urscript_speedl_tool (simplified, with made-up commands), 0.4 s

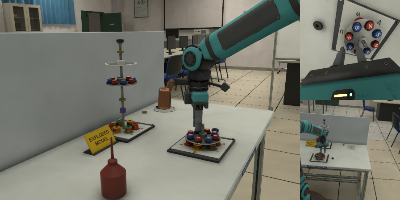R 153 301 876, 0 100 0, -1 0 -100, 32. Camera 358, 0 23 97, 100 2 0

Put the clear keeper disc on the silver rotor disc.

speedl(in_tool([-0.038, -0.183, -0.036, 0.00, 0.00, -0.26]), a=5)
rq_move(181)
